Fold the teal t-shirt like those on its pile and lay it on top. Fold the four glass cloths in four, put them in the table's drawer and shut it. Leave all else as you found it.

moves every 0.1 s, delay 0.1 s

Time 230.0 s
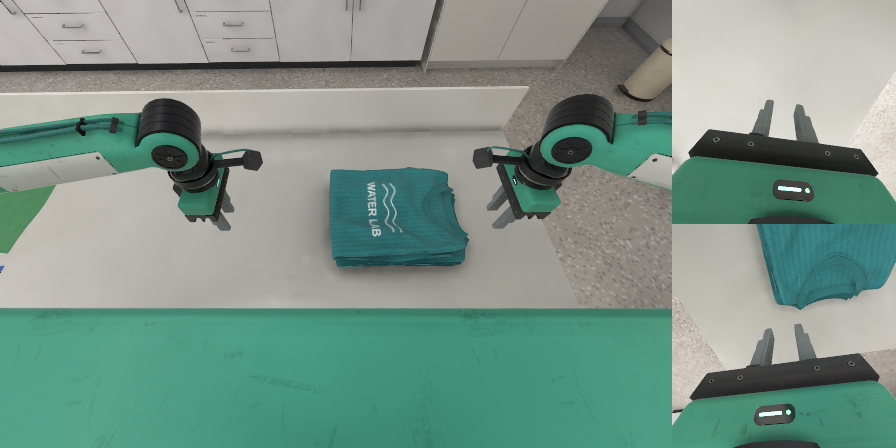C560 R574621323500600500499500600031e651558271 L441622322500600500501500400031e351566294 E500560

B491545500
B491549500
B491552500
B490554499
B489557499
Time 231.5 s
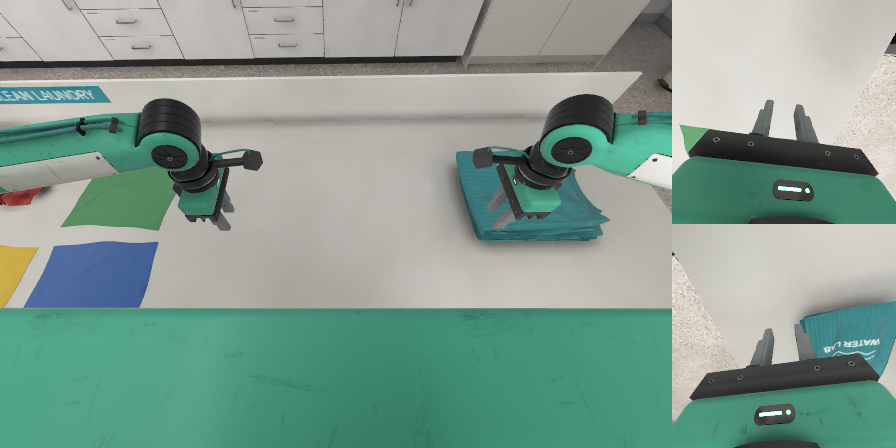C560 R574621323500600500499500600031e651558272 L441622322500600500501500400031e351566295 E500560

B487573500
B487573500
B486574499
B486573499
B487572500
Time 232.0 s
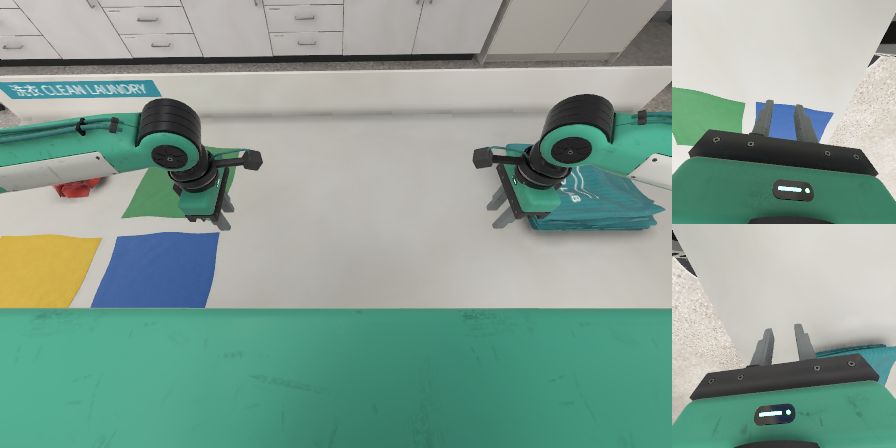C560 R574621323500600500499500600031e652558271 L441622322501600500501500400031e352566294 E500560

B487571500
B487571499
R500499499 B487570499
B487569500
B487567500
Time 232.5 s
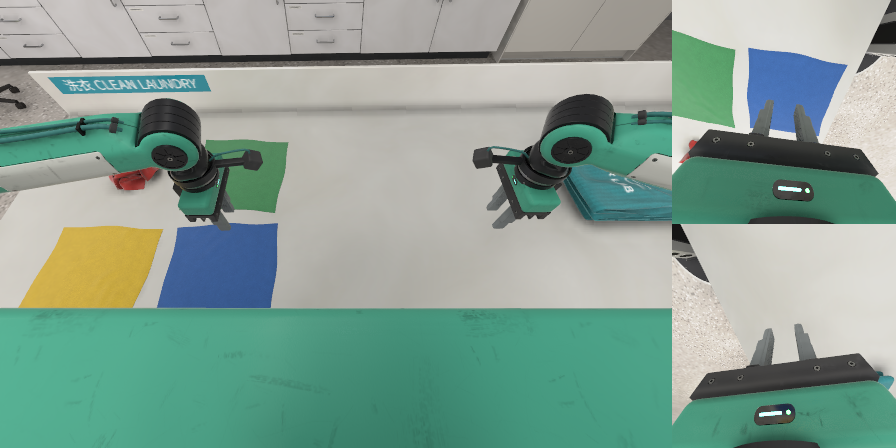C560 R574621323500600500499500600031e652558271 L441622322501600500501500400031e352566295 E500560

B488565500
B488564499
B488562499
B489560500
B490558500
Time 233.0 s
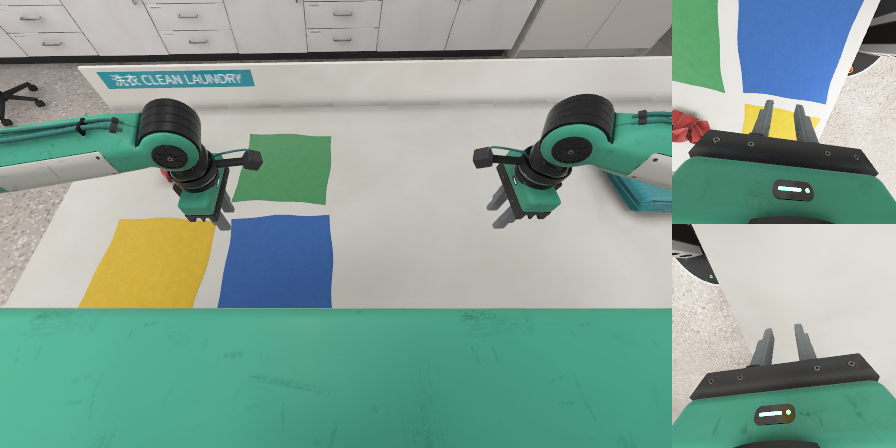C560 R574621323500600500499500600031e649558271 L441622322501600500500500400031e348566294 E500560

B490555499
B490551500
B491549500
B491546500
B492544500
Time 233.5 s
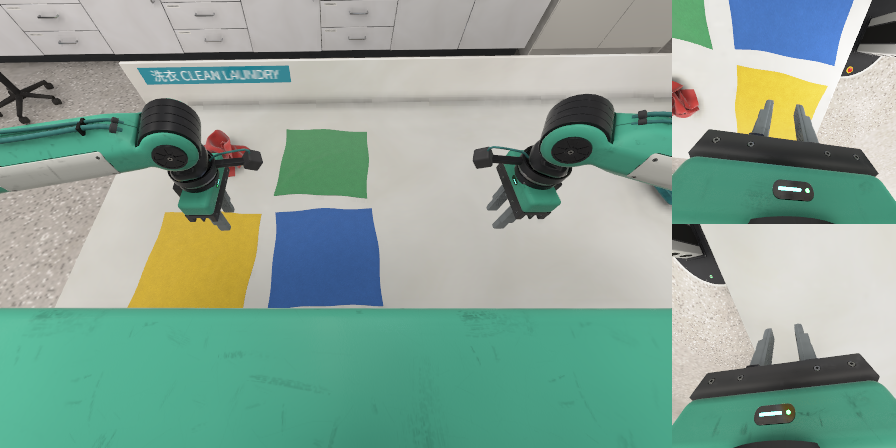C560 R574621323500600500499500600031e650558271 L441622322501600500500500400031e350566294 E500560

B493540500
B493537499
B493533499
B494529500
B495526500
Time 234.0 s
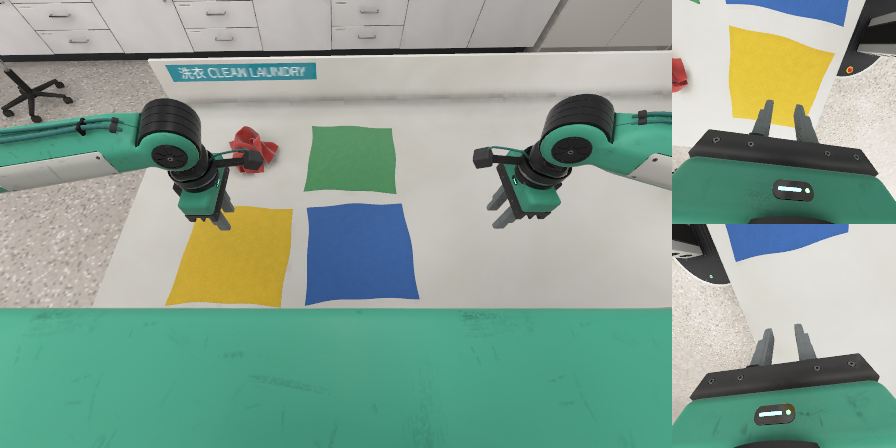C560 R574621323500600500499500600031e652558271 L441622322501600500501500400031e352566295 E500560

B496522500
B497518500
B498514500
B498511500
B498507500
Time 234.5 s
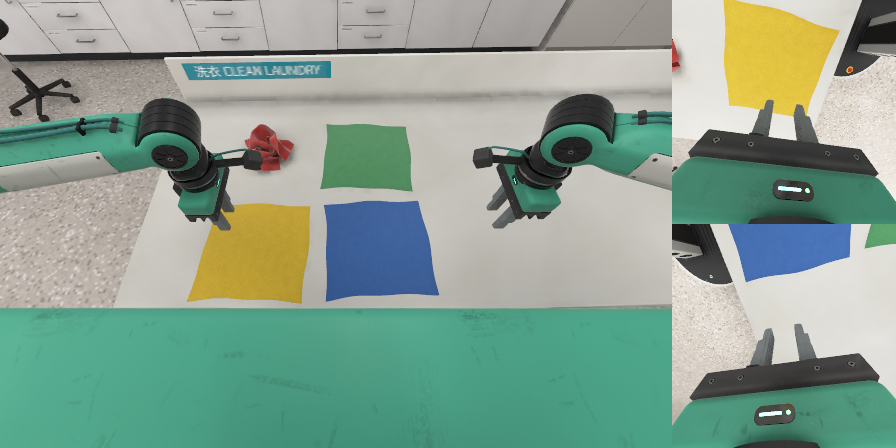C560 R574621323500600500499500600031e652558271 L441622322501600500500500400031e352566295 E500560

hold
hold
hold
hold
hold
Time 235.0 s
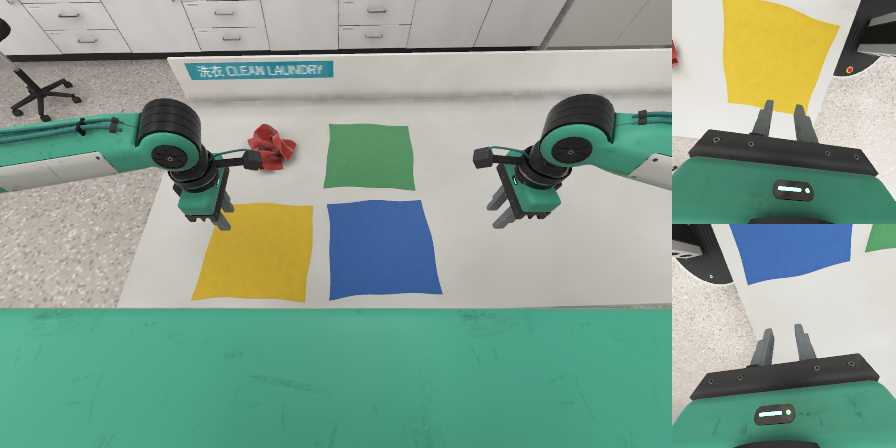C560 R574621323500600500499500600031e652558272 L441622322501600500500500400031e352566295 E500560

hold
R497505505 L508506504
R494513512 L517513511
R491521519500499500500 L525520518500499500500
R489525523 L531524522
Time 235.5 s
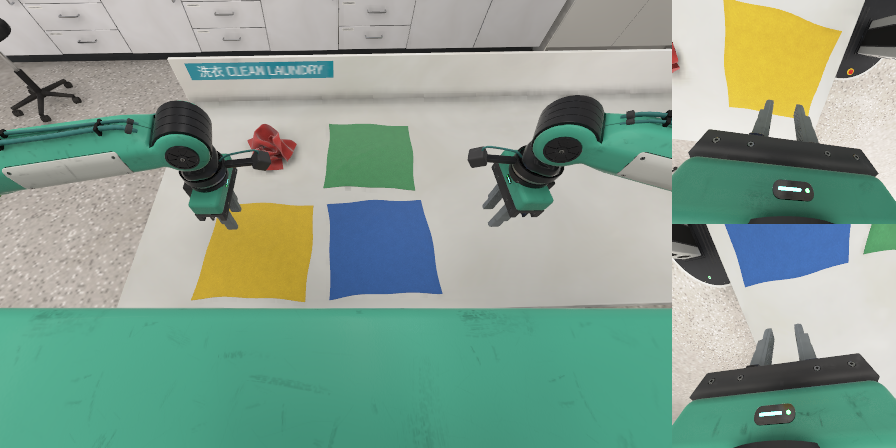C560 R573624326500600500499500600031e651559275 L445625325501600500501500400031e355568299 E500560

R487526524 L533526522
R487525524501499500500 L534525522500499500500
R487525523 L534525521
R487526524500499500500 L534526522501499500500
R488526524e482511525 L533526523e535514520
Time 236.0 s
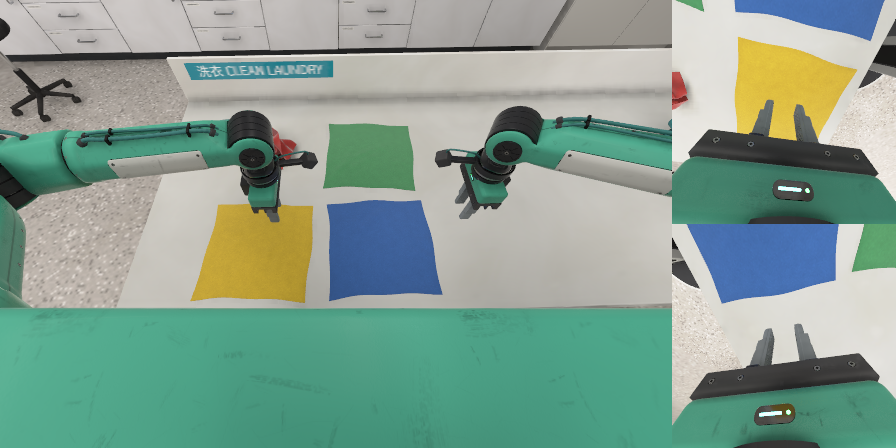C560 R566639339500600500497500600031e643566288 L463639337500600499502499400031e373578314 E500560

R488526524501499500500e482510523 L533526523e536513518
R487525524 L533525522501499500500e537514516
R487525523 L533525522e538515514
R487525524501499500500 L533526522501499499500e539515512
R487525524 L532524522
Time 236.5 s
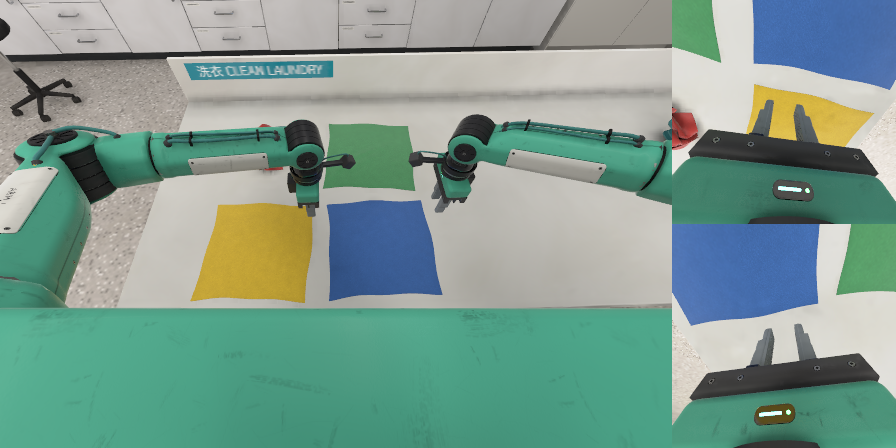C561 R559654353500600499496501600031e632573301 L482654350500600500504500400031e393586323 E500560

R490520518 L525519518
R493512511 L516513511500499500500
R496505505 L508505505
hold
hold
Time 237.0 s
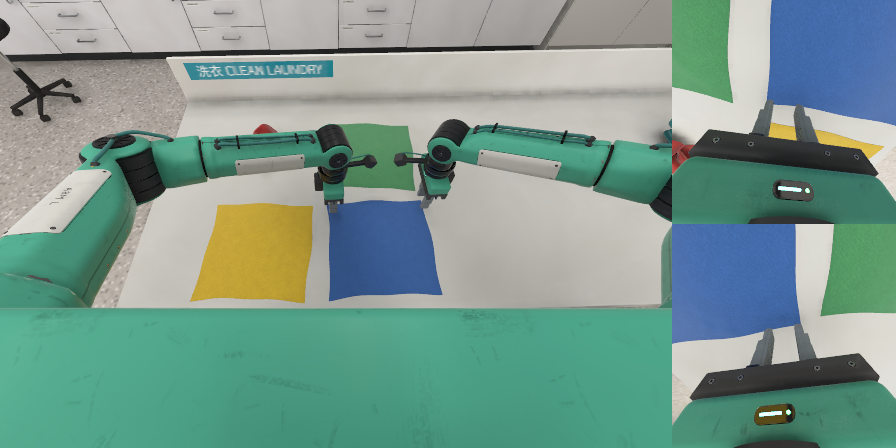C561 R554664361500600500495500600031e625578307 L494664358500600499506499400031e408591326 E500560

hold
hold
hold
R499503499500499500500 L499504499
R499508499 L499508499
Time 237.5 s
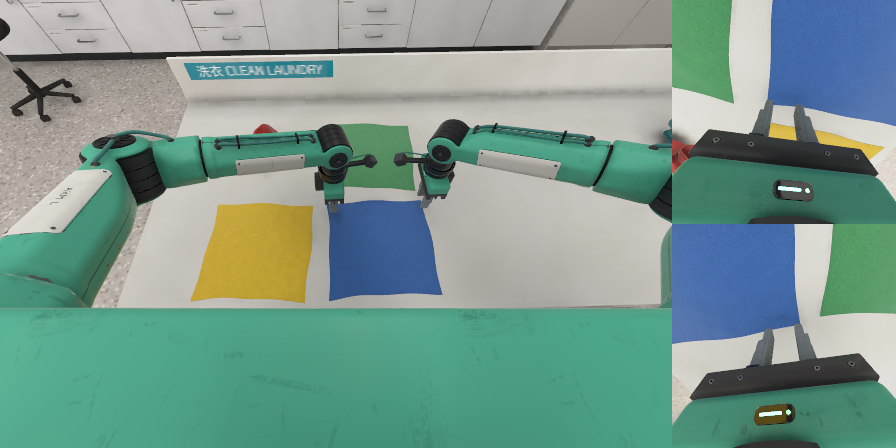C561 R554664362500600500495500600031e625578307 L494664358500600500506500400031e408591326 E500560

R498514499 L499513499
R498516499 L499516500501501500500
R498514498 L499513499
R499509499 L499508499
R499504499 L499504499
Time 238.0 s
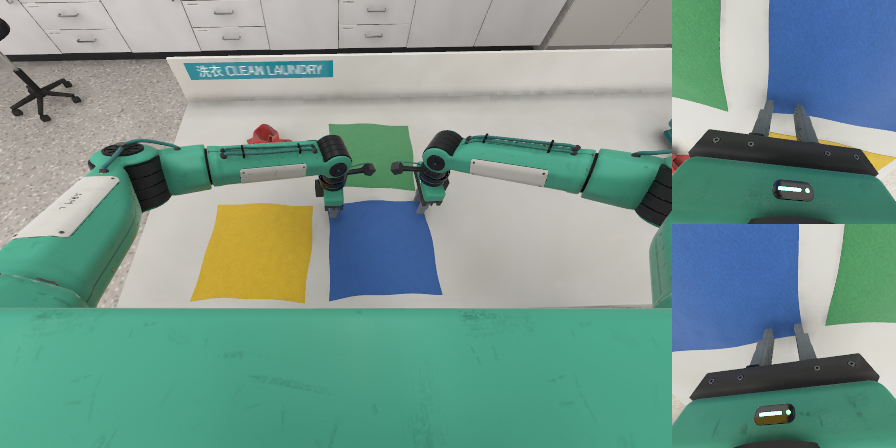C561 R554671361500600500494500600031e623582307 L494671358500600500505500400031e409595325 E500560

hold
hold
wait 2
R500501499 L499501499
R500502499 L499502499
R499502499 L500502499
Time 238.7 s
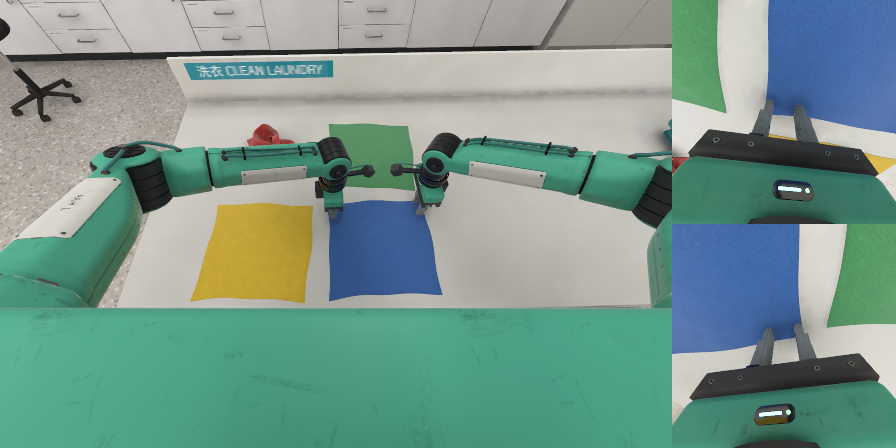C561 R554673361500600500494500600031e622583308 L493672358500600500505500400031e409595325 E500560

R499502499 L500502499
R499502499 L499502499500500499497
R499502499500500500497 L499503499500500499496
hold
L499502499500500500503
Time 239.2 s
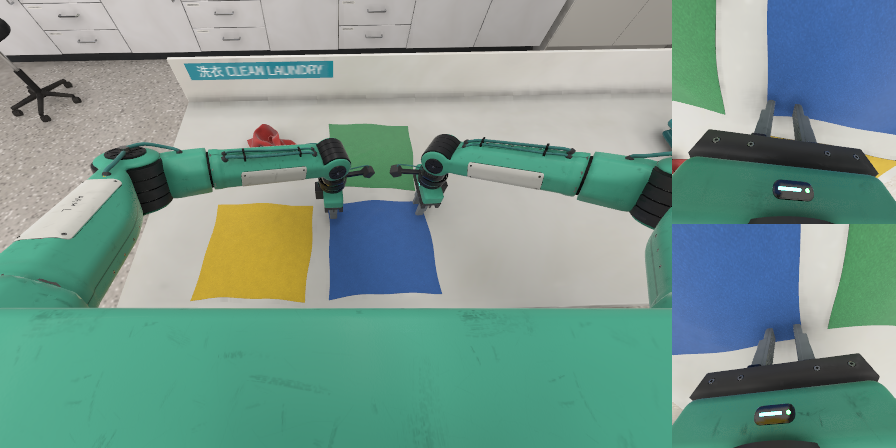C560 R554674362500600500494500600028e622583308 L494673359501600500505500400027e409596325 E500560

hold
hold
hold
R500502499500500500503
hold
hold
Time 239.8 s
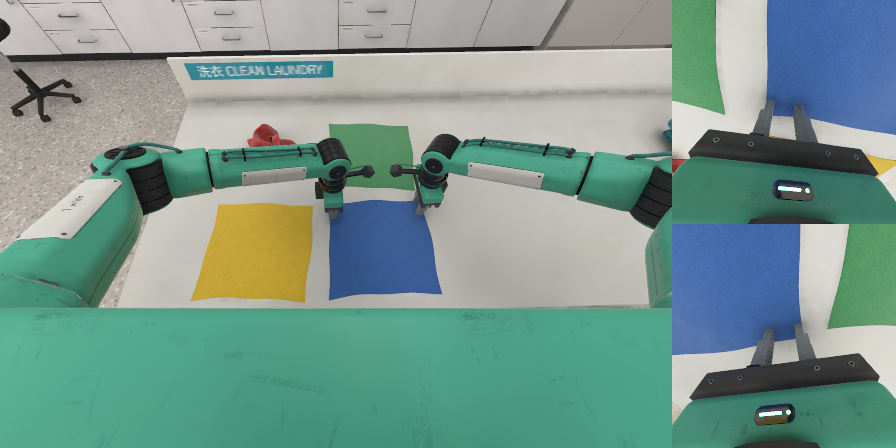C560 R554673362500600500494500600031e622583308 L494673359501600500505500400030e409596325 E500560

R500502499500500500496 L499502499500500500497
R500502498
R500502497500500500495 L499502498500500500496
R500502497 L499502497
R500502497500500500497 L499502497500500500497
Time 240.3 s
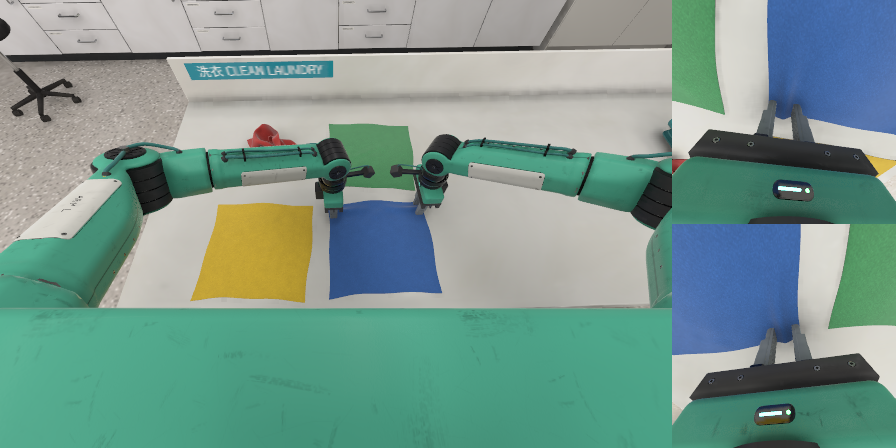C560 R554673362500600500494500600024e622583308 L494673358501600500505500400023e409596325 E500560

R500502496 L499502496
R500502496500500500497 L499502496500500500497
R500502496
R500502496499500499497 L499502497500500500497
R500502496
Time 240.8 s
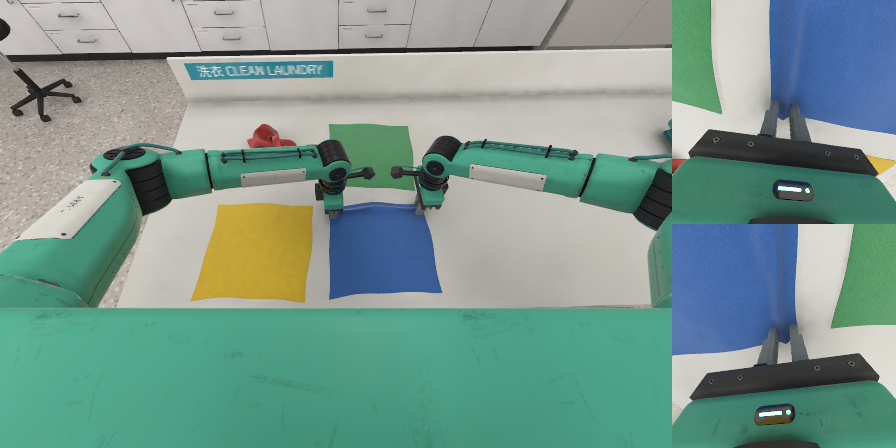C560 R554673360500600500494500600015e623583307 L494673357501600500505500400014e409596325 E500560

R500502497500500500497 L499502497500500500497
R500502496 L499503496
R500502496500500500497 L499502496500500501497
R500502496
R500502497500500500497 L499502497500500500497
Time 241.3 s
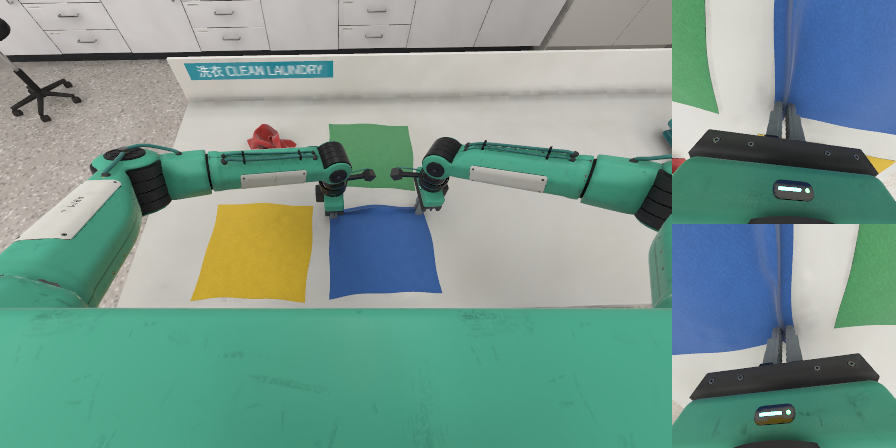C560 R554673359500600500494500600007e623583307 L494673356500600501505501400006e409596325 E500560

R500502496
L499502497
R501502497
hold
hold
hold
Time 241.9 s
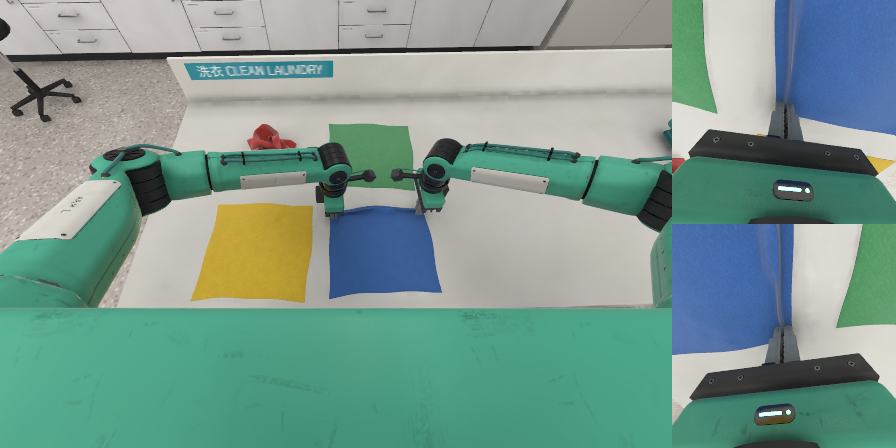C560 R554673359500600501494499600003e624583306 L494673356500600501505501400003e408596325 E500560

hold
hold
hold
hold
hold
hold
hold
L498503498
hold
L498502498
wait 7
L499503499
hold
L499502499
hold
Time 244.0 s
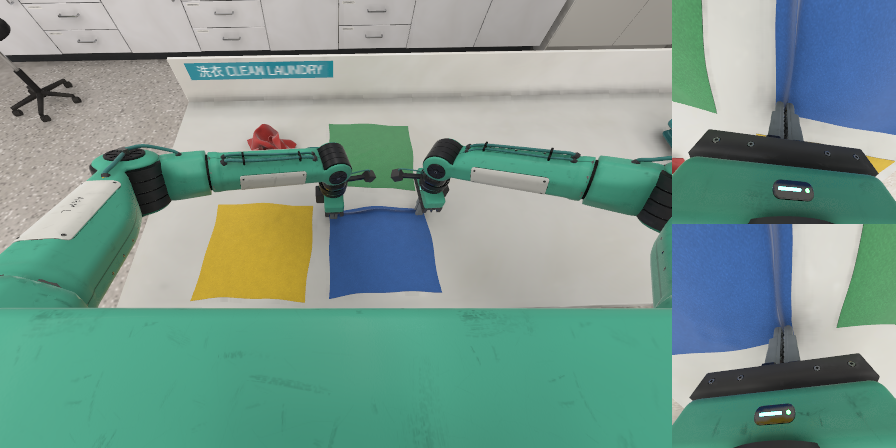C560 R554673359500600501494499600003e624583306 L494673356500600501505501400003e408596325 E500560

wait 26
R500496498 L499496498
R500489497501501499500 L499489497501499500500
R500481496503501499500 L499481496503499500500
R499476493503500500500 L499477493504499500500
R499476490503500500500 L499477490504500500500
R500478488504500500500 L500478488503500500500
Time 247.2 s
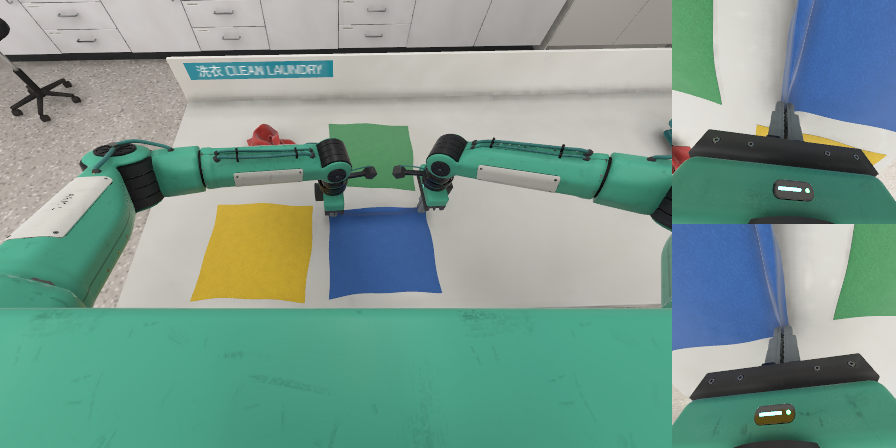C561 R554668357500600503495497600003e627580304 L494667354500600503506503400003e406594324 E500560

R500480485504500500500 L500480485503500500500
R500482482504500500500 L500482482504500500500
R499485480504500500500 L500485480505500500500
R499488479504500500500 L500488479504500501500
R500490478504500500500 L500490478504500501500e499497501
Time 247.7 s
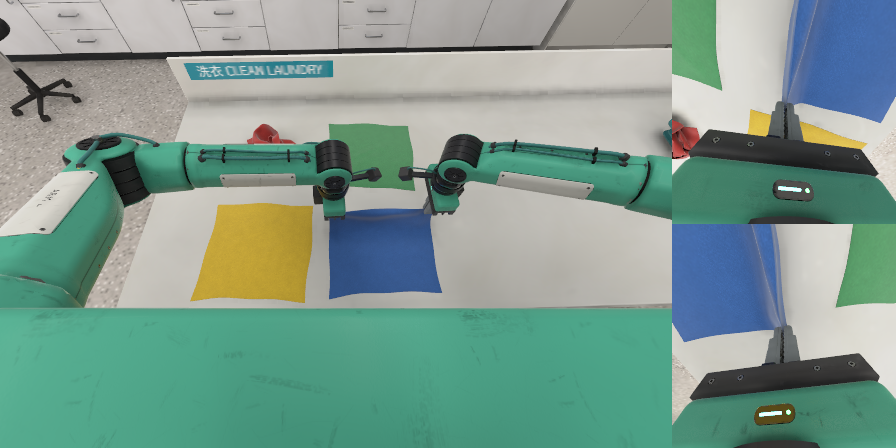C561 R554656348500599511495489599003e633576299 L494656345500599512506512401003e402591325 E500560

R500492477505500500500 L501492477504500500500e500497501
R500494476505500500500 L500494476504500500500
R500495475504500500500 L500495475505500500500
R500497476504500500500e509498489 L500497475505500500500
R500499476505500500500e507499490 L500500475504500500500
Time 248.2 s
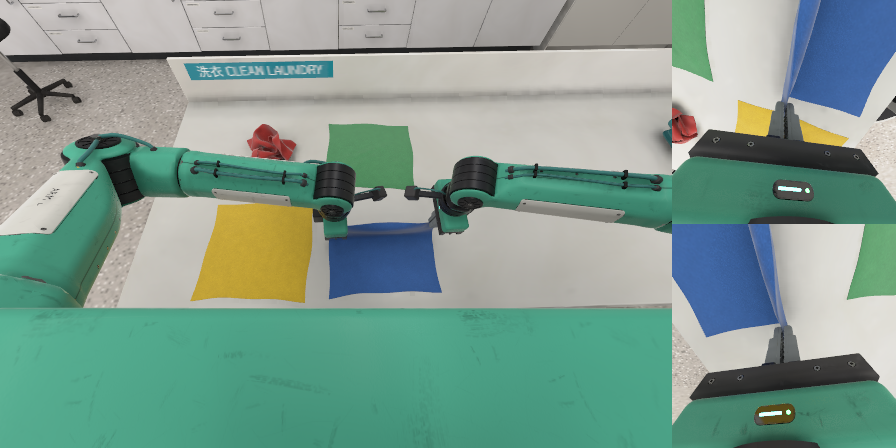C560 R554652336500598520495480598003e639575291 L495652333500598521506521402003e402590325 E500560

R500502476505500500500 L501502475504500500500
R500503476504500500500 L501503475505500501500
R500505476504500500500 L500505476505500501500
R500507478505500500500 L500507478504500500500
R500510479505500500500 L500510478504500500500
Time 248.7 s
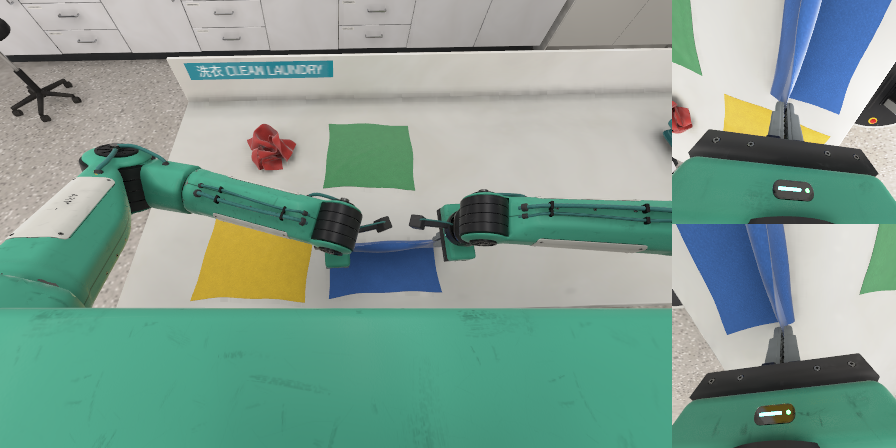C560 R555654323499596528495472596003e643577285 L495653320499596529505529405003e406595325 E500560

R500513479504500500500 L500514479504500500500
R500515482504500500500 L500516483505500500500
R500517486504500500500 L500518485505500500500
R499520489505500500500 L500520488504500500500e507511496
R499521491505500500500 L499521491504500500500e506509496
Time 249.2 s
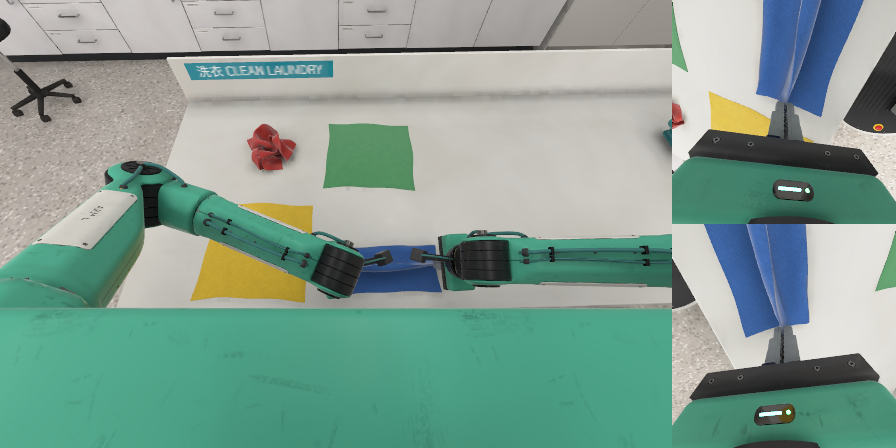C560 R555660314499593536495464593003e644582280 L496660311499593536506536407003e410603322 E500560

R500517494503500500500 L499517494503500500500
R500512496502500500500 L499512496502500500500
L499506498
R499501499
hold
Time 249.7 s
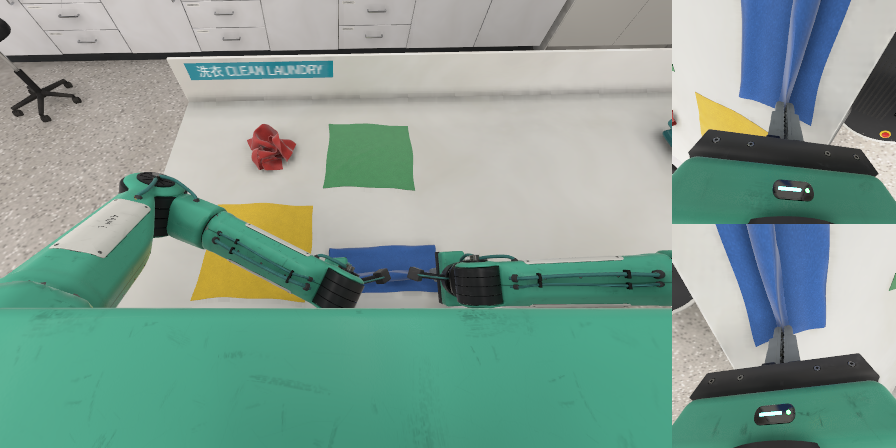C560 R556670311499591541495459591003e643587278 L496669307498591542506542409003e412607320 E500560

hold
R499499499497500500507 L500499500498500500510
R499499499494500500521 L500499500494500500521
R499499500491499500500 L499500500491500499500
R499499500489500500515 L499500500489500499515
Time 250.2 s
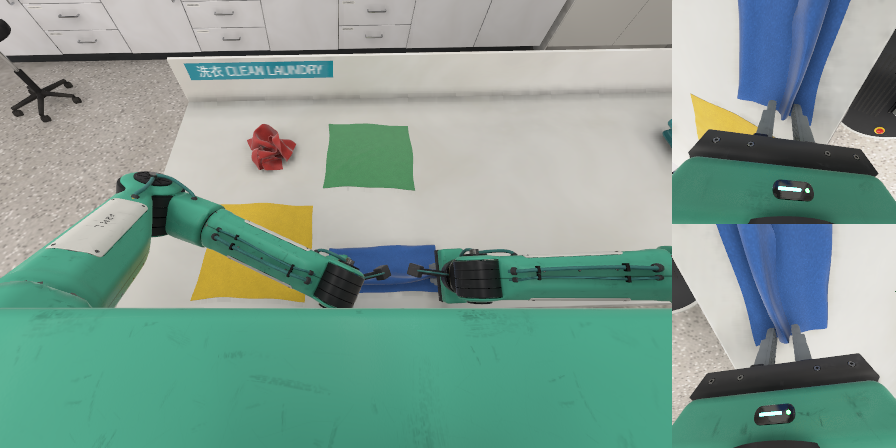C560 R555670311499594535495465593024e643586279 L496670307499593536506536407024e411606320 E500560

R499499499488500499500e496492513 L499499500488500499500
R499499499488500499507 L499498499488501499506
R498498499490500500500 L499499499490501500500
R498498499494500500500 L499499499494500500500
R499499499497500500500 L500499499497500500500
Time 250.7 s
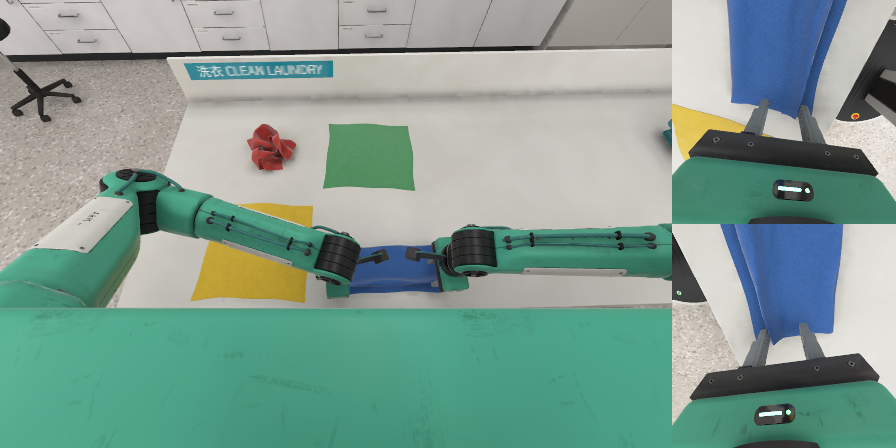C560 R555670311499599516495484599045e641583284 L496669307499599516505516401045e407604320 E500560

hold
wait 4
L498500499
hold
hold
hold
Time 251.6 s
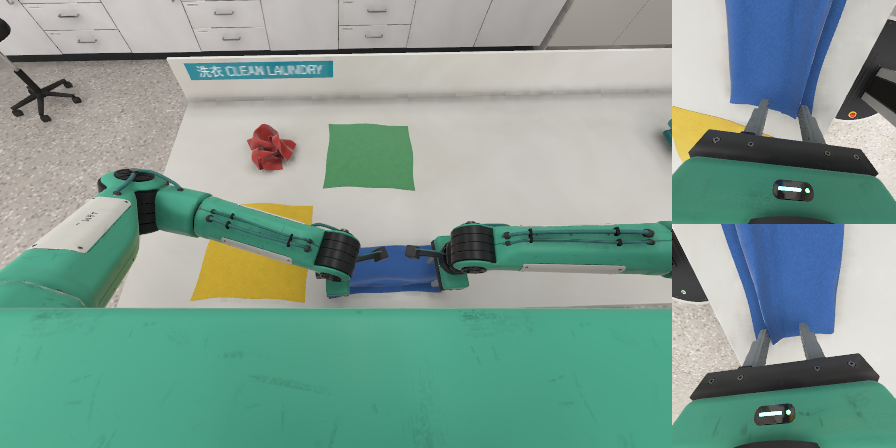C560 R555670311499599514495486599045e641583284 L496670307499599514505514401045e406604320 E500560

R500502498496500500500 L500502498496500500500
R500505498492500500500 L500505497492500499500
R499504498491500499500 L499505497491500499500
R499503495492500499500 L499503495492499499500
R500502489495500500500 L500501490495499500500
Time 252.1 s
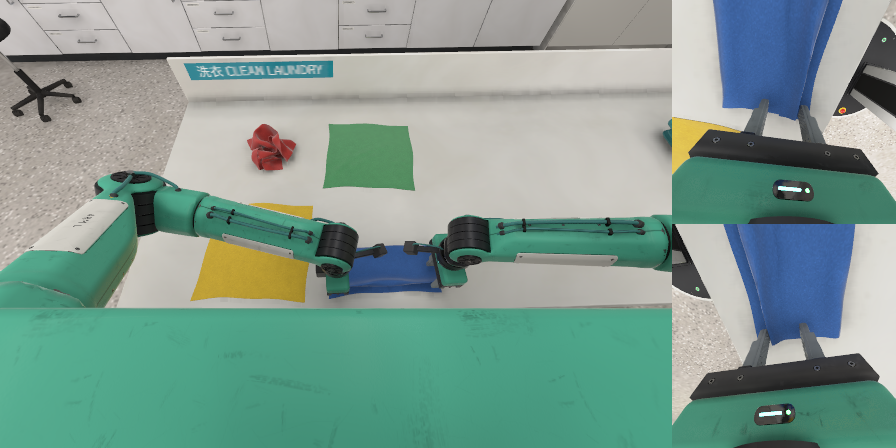C560 R555672310500600505495495600045e640583286 L496671307500600505505505400045e405605319 E500560

R500500484 L500500485498500500500
R501499483 L500499483
R500499483 L500499483
R500499483 L500500483e504503500
R500499483 L500500483
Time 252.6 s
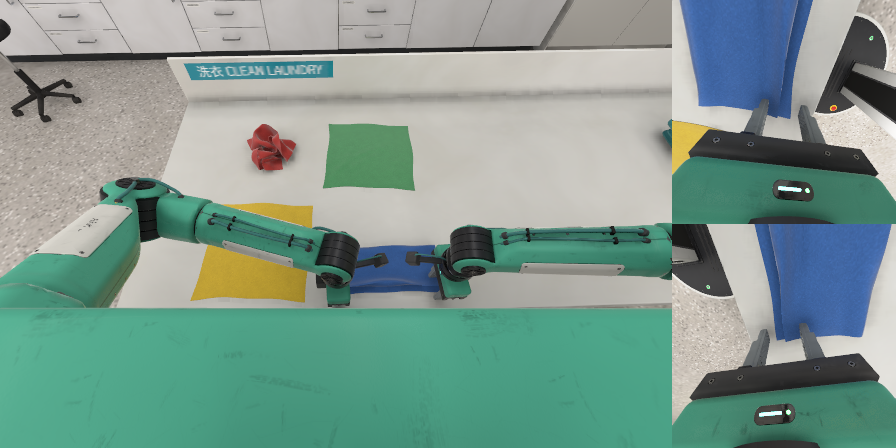C560 R556672302500600500495500600045e641583284 L496672299500600500506500400045e405607318 E500560

R500499484 L501499484
R500499484e500499498 L501499484
R500500486 L500500486
R500499488 L499499488
R500496490 L499496490
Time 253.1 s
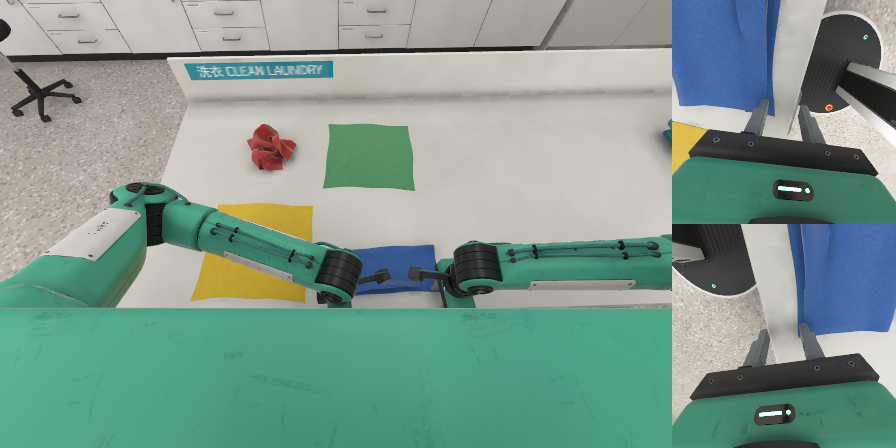C560 R556672294500600500495500600045e642584282 L497672291500600500506500400045e408610317 E500560

R499492492 L499492492
R499487493 L500488493
R499484494 L500485495
R500486496 L499486496
R500490498 L499490497
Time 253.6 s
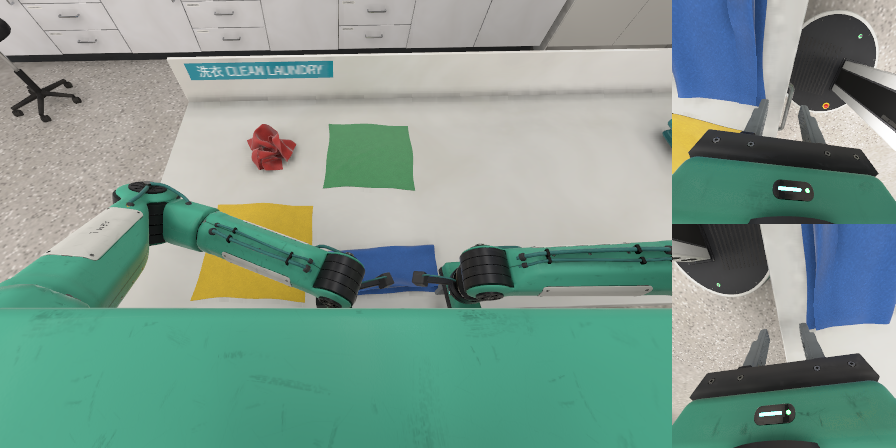C560 R557667290500600500495500600045e644582279 L497666287500600500506500400045e409610317 E500560

L500494498
hold
R499499499
hold
R499499500500500500494 L499500500500500500494
R498499505 L498500504
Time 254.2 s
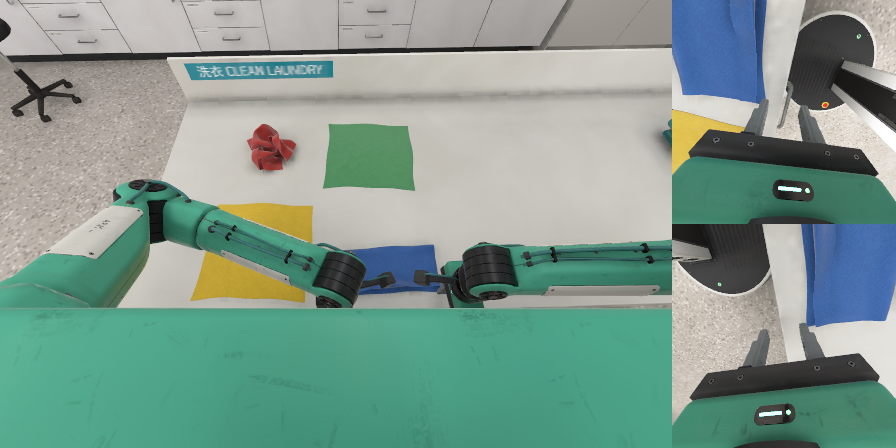C560 R557665290500600500495500600045e645581279 L497664287500600500506500400045e409609318 E500560

R498499511499500500484 L498499510500501500490
R497500516499501500500 L497500515499501500500
R497500519499501500490 L497501518499501500489
R498500521499501499500 L497501519499501500500
R498501520499501499491 L498501518499502499491
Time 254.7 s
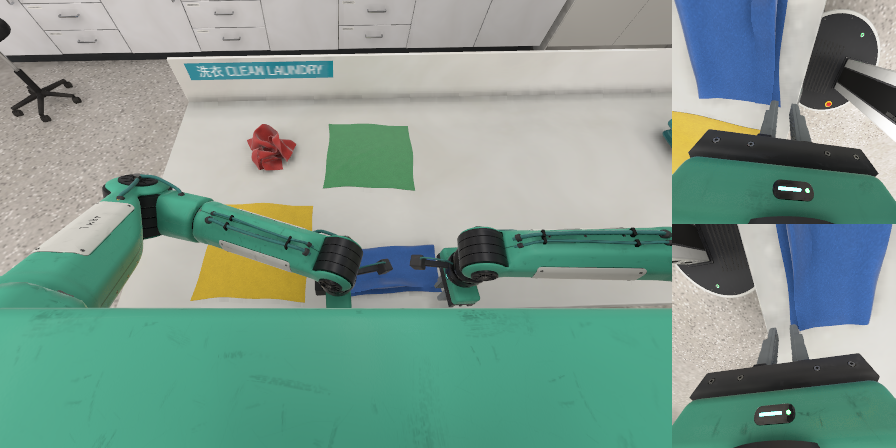C560 R556665298500600498496502600018e643581282 L496665294500600499504499400018e407606319 E500560

R498502519499501500500 L498502518
R498502518499501500500 L498503517499501500500
R499506516498501500500 L499507515498501500500
R499511513e493502510 L499511513498500500500
R499512507499500500500 L499511507
